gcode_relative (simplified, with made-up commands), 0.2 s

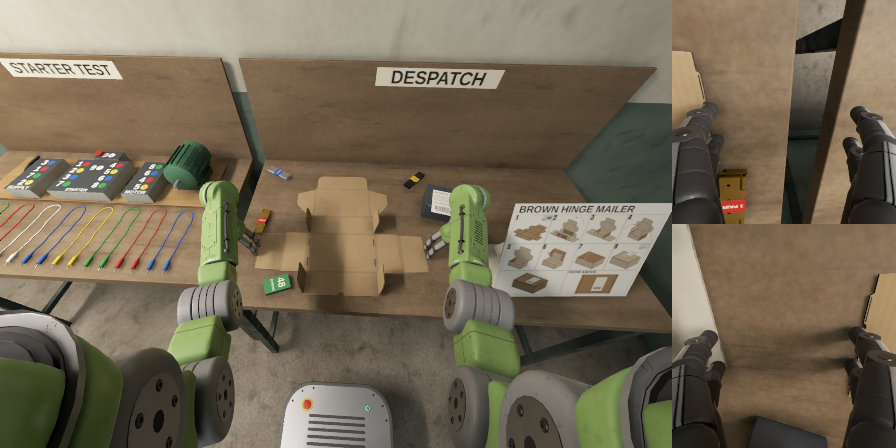R 575 -360 824, 0 -15 -99, -3 99 -15, 126, tips 18 -74 147, 18 73 147, -18 74 147, -18 -74 147. L 555 373 824, -1 16 -99, -3 99 16, 126, tips 18 74 147, 18 -74 147, -18 -74 146, -18 74 147. Base. Camera 108 4 1561, 61 3 -80, 5 -100 0

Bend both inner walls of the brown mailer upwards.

T1 G91 G1 X-0.3 Y1.7 Z1.1
T2 G91 G1 X-0.2 Y-1.6 Z1.5
